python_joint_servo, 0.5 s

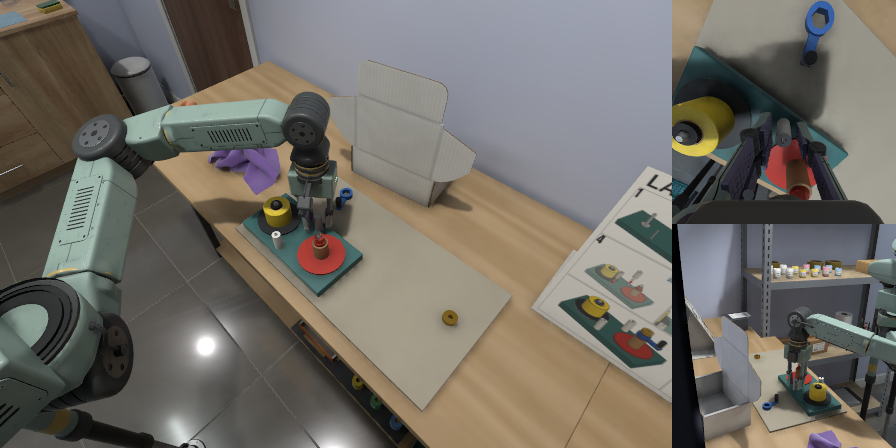R joints -46 101 77 110 76 98 91, 671 -77 62, 0 0 -100, 40 -92 0, 31. Torso joints 555. Base. Camera 302 -387 629, 51 37 -77, 54 -84 -4
arm.servo_j([-0.811, 1.754, 1.344, 1.919, 1.320, 1.718, 1.585])
arm.gripper.move(0.031)
torso.move(0.555)
base.move(0.000, 0.000, 0.000)

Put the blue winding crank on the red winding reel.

arm.servo_j([-0.725, 1.814, 1.370, 1.664, 1.309, 1.741, 1.867])
arm.gripper.move(0.056)
torso.move(0.554)
